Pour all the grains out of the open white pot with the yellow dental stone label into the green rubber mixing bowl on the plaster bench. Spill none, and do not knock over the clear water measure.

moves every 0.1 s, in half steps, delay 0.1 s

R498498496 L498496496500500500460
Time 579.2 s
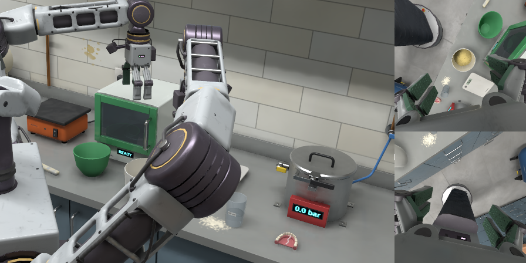C525 R509635517500600500535500407112e507594418 L469645621500600500466500594112e374604591

L498504496500502502460
L498516494502508506460
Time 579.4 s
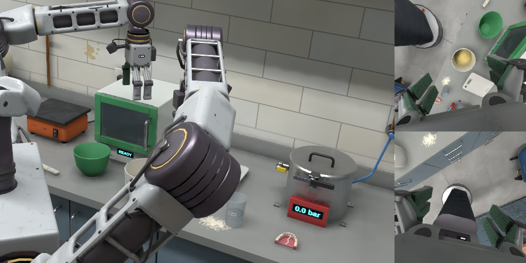C525 R509635517500600500535500406112e507594418 L469645621499600500466500594098e374604591

L498536490501516512460
L499552486503522516475
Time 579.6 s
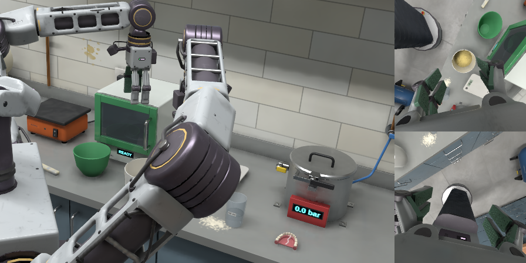C525 R509635517500600500535500406112e507594418 L469649620495600500471498596072e376605592

L499562486503526520500
L499564486505528520500e532496509
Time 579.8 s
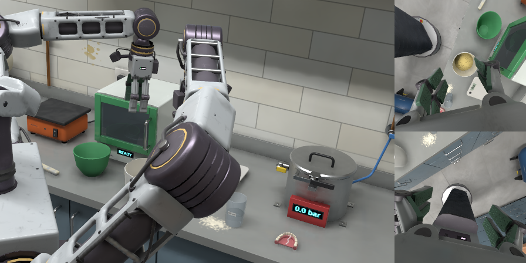C525 R509635517500600500535500407112e507594418 L469656619488599502480495598057e378605593

L497562486505528520500e536494508
L497558486503528520500e538496508
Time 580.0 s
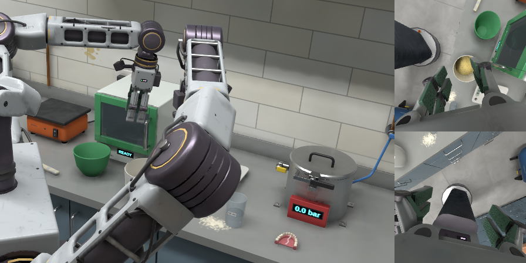C525 R510635517500600500535499407112e507594418 L469663618481598506491492599053e381604594

L497556488503528522500
L499554488503528522500
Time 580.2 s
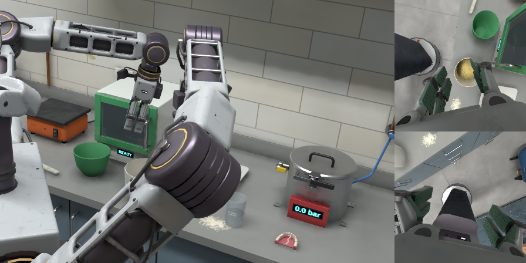C525 R509635517500600500535500407112e507594418 L468669617474596509502491600053e385604595

L498550490505528520500
L498550490505528520500
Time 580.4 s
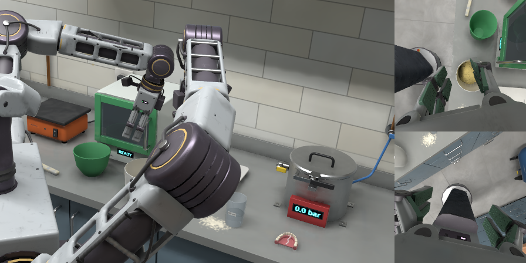C525 R509635517500600500535500407112e507594418 L468675616467594513513490599053e389604595

L498546492503528520500
L496546492503530520500
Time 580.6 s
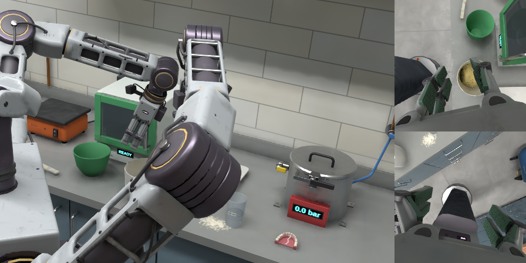C525 R509635517500600500535500407112e507594418 L468680615462591518524491597053e393604596

L498542492503530520500
L498540492503528520500
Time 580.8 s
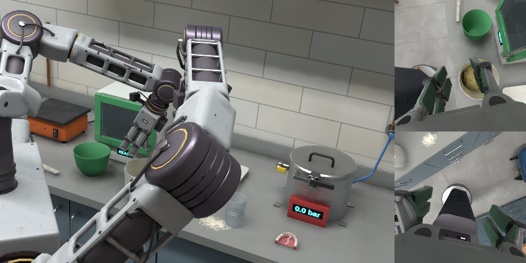C525 R509635517500600500535499407112e507594418 L468685615457587524535492593053e398603596

L498540494503528520500
L498538496505528520500
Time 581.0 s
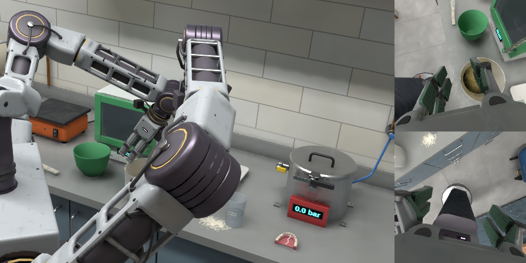C525 R509635517500600500535499407112e507594418 L468690615453584529545494589053e402603596

L498532496505528520500e542516512
L496528496503526518500e535522516
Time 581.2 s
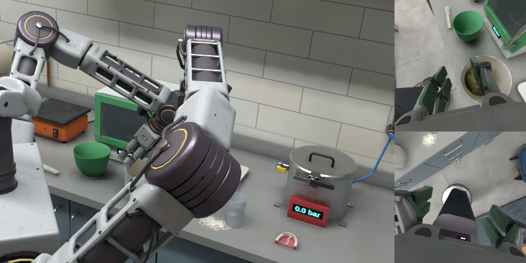C525 R510635517500600500535500407112e507594418 L468694614450579536554496584053e407604597

L496522498501520514500e530514509
L498512498502512510500
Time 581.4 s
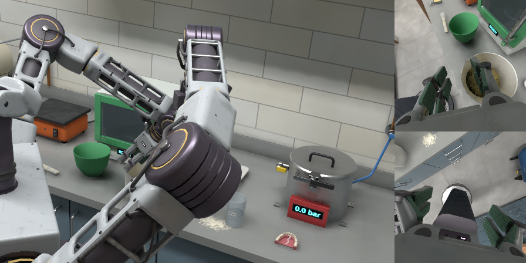C525 R509635517500600500535500407112e507594418 L468697615449576540561499579053e409606598

L500504498502506504500
L498498496
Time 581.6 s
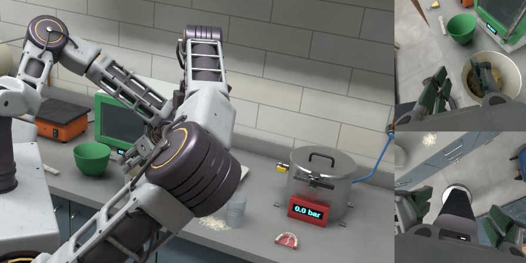C525 R509635517500600500535499407112e507594418 L468698615448574542563500578053e411606598

L498496496500502500500
L498496498
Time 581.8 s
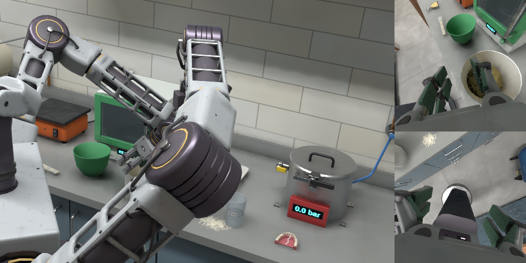C525 R509635517500600500535500407112e507594418 L468698614448574542564500577053e411606598

hold
L500510498
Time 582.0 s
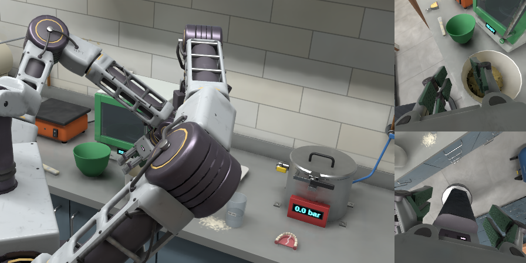C525 R509635517500600500535500406112e507594418 L468698615449574543564500577053e411606598

L502530498
L502552500
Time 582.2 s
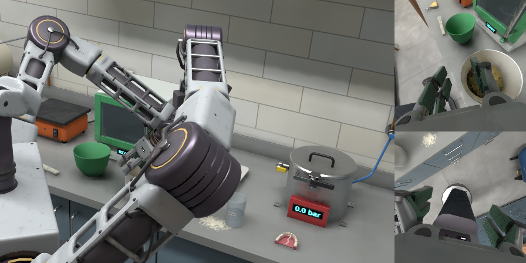C525 R509635517500600500535500406112e507594418 L469701615448574542564500577053e412607599

L500564500e533532515
L498560498e521544525
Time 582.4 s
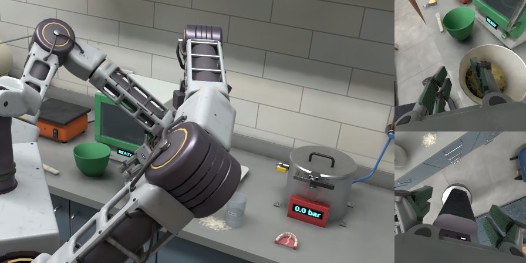C525 R510635517500600500535500406112e507594418 L469708615448574542564500577053e416609600

L496542498e513540523
L496522498e509524514
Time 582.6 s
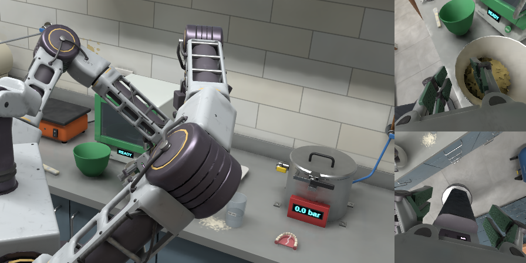C525 R510635518500600500535500407112e507594418 L469713615448574542564500577053e416614603

hold
hold
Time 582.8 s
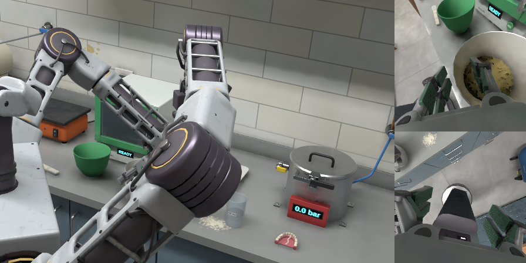C525 R509635518500600500536499407112e507594418 L469714615448574542564500577053e417615603

hold
hold
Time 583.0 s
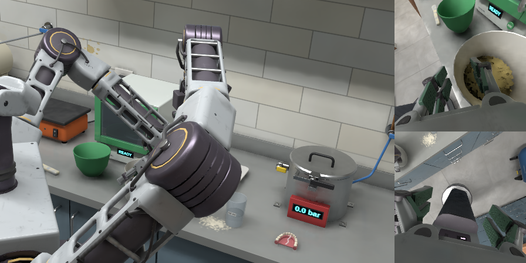C525 R509635517500600500535500407112e507594417 L469714615448574542564500577053e417615603

hold
hold
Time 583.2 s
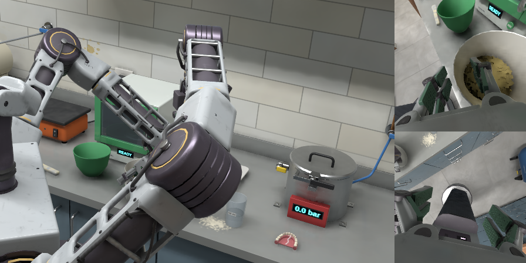C525 R510635517500600500535500407112e507594418 L469714615448574542564500577053e417615603

L498494496
L496492494
hold
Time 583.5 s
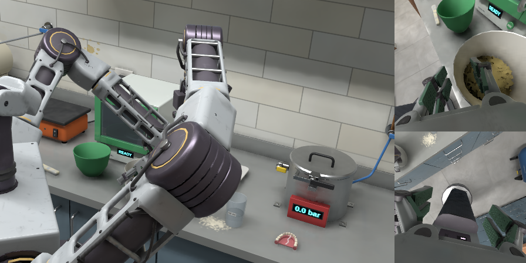C525 R509635517500600500535500407112e507594418 L469714615449575542564500577053e416614603

L498496498
hold
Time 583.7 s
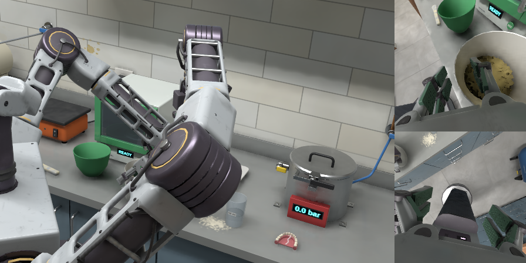C525 R509635517500600500535500407112e507594418 L468714615449575542564500577053e416614603

L500496498500500500460
L498496498500500500460
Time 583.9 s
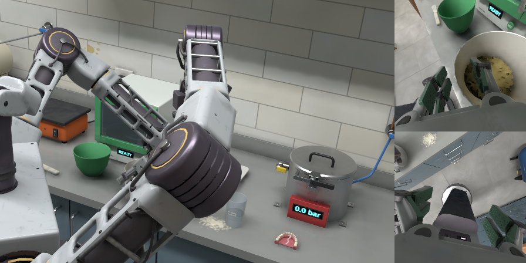C525 R509635517500600500535500407112e507594418 L469714615449575542564500577053e416615603

L498496498502500500460
L498496496502500500460
